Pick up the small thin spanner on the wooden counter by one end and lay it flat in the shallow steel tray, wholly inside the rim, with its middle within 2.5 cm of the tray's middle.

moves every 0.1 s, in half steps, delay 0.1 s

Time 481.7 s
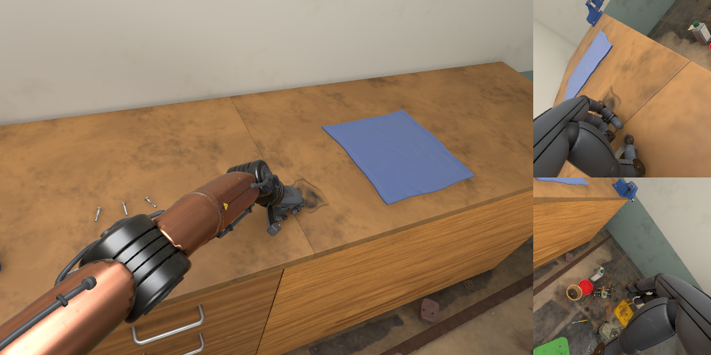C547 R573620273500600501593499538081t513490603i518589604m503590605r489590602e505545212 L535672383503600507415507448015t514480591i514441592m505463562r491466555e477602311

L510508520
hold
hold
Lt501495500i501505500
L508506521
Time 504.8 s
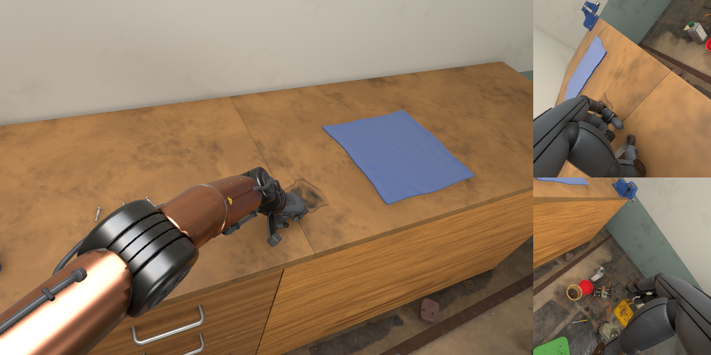C547 R573620272500600501593499538081t513490603i518589604m503590605r489590602e505545212 L535671378502599510412506452016t514481591i514441592m506463562r491466555e479593310

L502506513499516503500
L504510513500510500500
L509514513
L507512514
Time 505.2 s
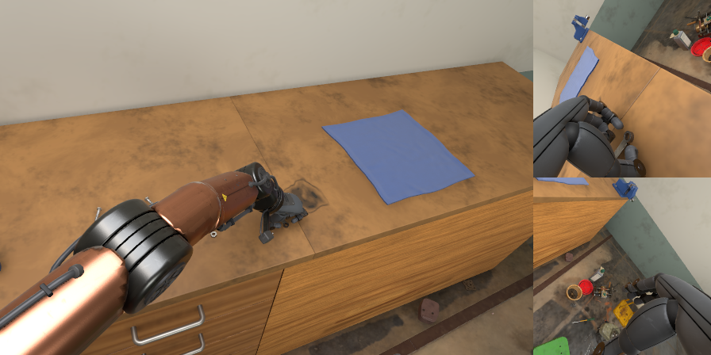C547 R573620272500600501593499538081t513490603i518589604m503590605r489590602e505545212 L535672378501599510408505461016t514481591i514441592m506463562r491466555e477595311

hold
hold
Lt501495500i501505500
hold
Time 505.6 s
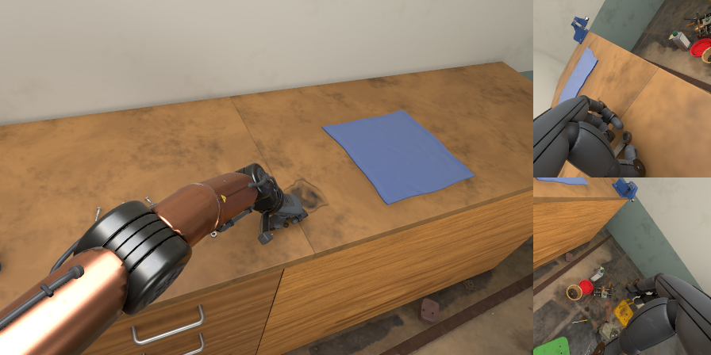C547 R573620272500600501593499538081t513490603i518589604m503590605r489590602e505545212 L535672378502599510408505461015t514480590i514442592m506463562r491466555e477595311

Li501505500
Li500505500
Li500505500
Lt500498500i500505500
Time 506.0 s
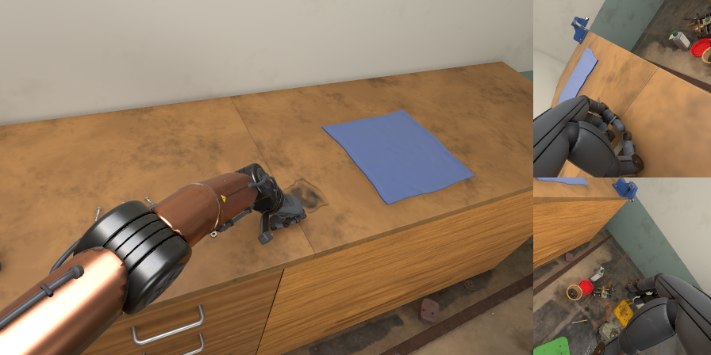C547 R573620272500600501593499538081t513490603i518589604m503590605r489590602e505545212 L535672378502599510408506461007t515475590i515448592m506463562r491466555e477595311

Lt500497500i501505500
Li501505500
Lt500497500i501505500
Lt500499499i500502499
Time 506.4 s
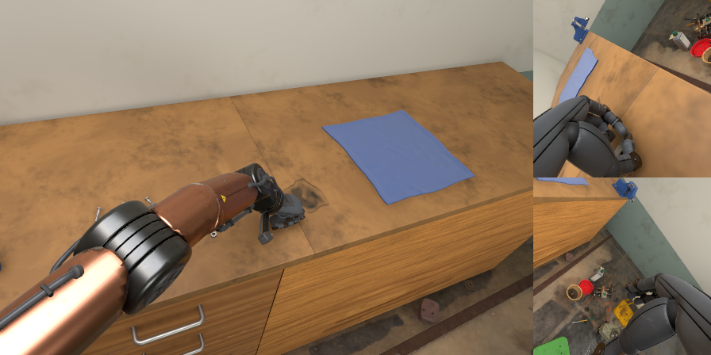C547 R573620272500600501593499538081t513490603i518589604m503590605r489590602e505545212 L535672378502599510408506461003t515473590i516453592m506463562r491466555e477595311

Lt501493497i501506496m500500498r500500498
Lt501488494i502510493m500500497
Lt501487493i502511492r500500497
Lt502485493i503513492m500500497
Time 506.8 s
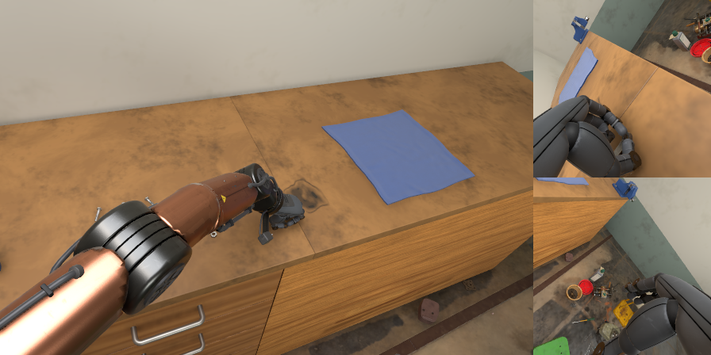C547 R573620272500600501593499538081t513490603i518589604m503590605r489590602e505545212 L535672378502599510408505461002t515473590i516453591m506463559r491466553e477595311

Lr500500498
Lm500500497r500500498
Lr500500498
hold
L507504514m500500498r500499498
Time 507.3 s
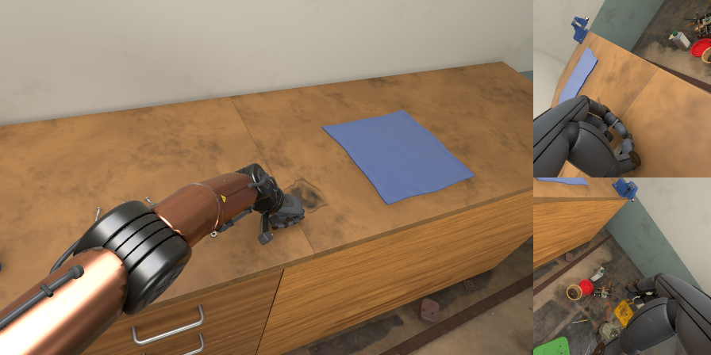C547 R573620272500600501593499538081t513490603i518589604m503590605r489590602e505545212 L535672378502599510408505461002t514473590i515453591m506463556r491466550e477595311

L507498514
L507492514
L507486514m500500498r500499498
L507486514
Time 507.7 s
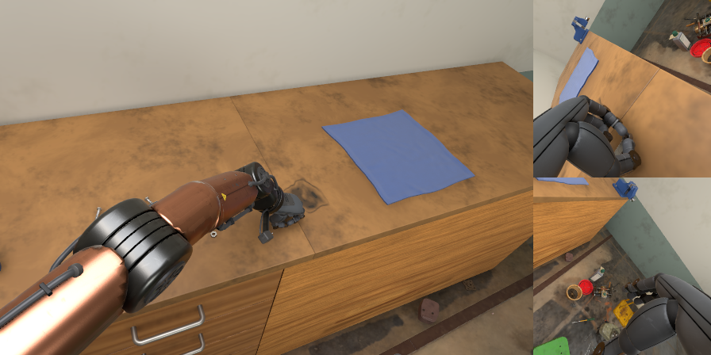C547 R573620272500600501593500538081t513490603i518589604m503590605r489590602e505545212 L535670378502599510408505461002t515473591i515453591m506463555r491465549e478593311

L507486514
L507484514
L506482513
L506490513
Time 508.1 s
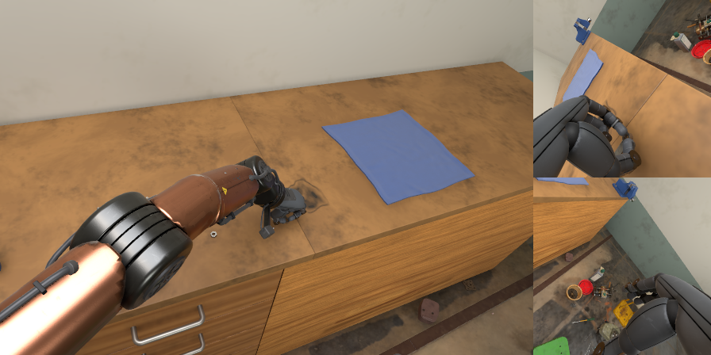C547 R573620272500600501593499538081t513490603i518589604m503590605r489590602e505545212 L535666378502599510408505461002t515473591i515453591m506463553r491465547e478589311

hold
hold
L497494508
L488484504
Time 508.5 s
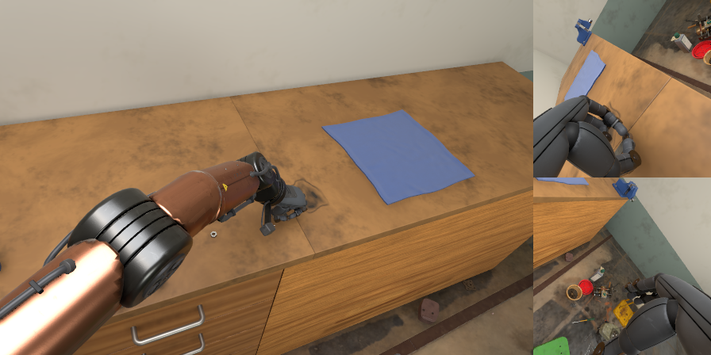C547 R573620272500600501593500538081t513490603i518589604m503590605r489590602e505545212 L535665378502599510408505461002t515473591i515453591m506463553r491465547e478587311

L482476500498496501500e482406491
L476472496498492501500e479398486
L469470491500482500500e475388481
L462472486500470500500
